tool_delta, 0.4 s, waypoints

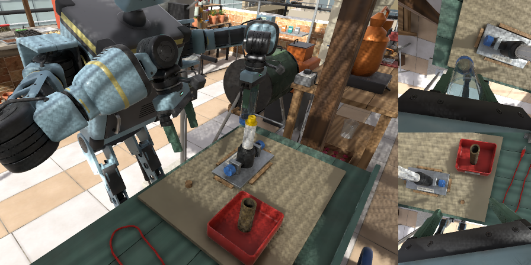R -21 355 551, 31 94 -10, -30 0 -95, 110. L 197 399 849, 1 100 0, -59 0 -81, 53. Base. Camera 566, 2 53 84, 100 -4 0

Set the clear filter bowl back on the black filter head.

R500500500 L514524413500500448490 B500500500
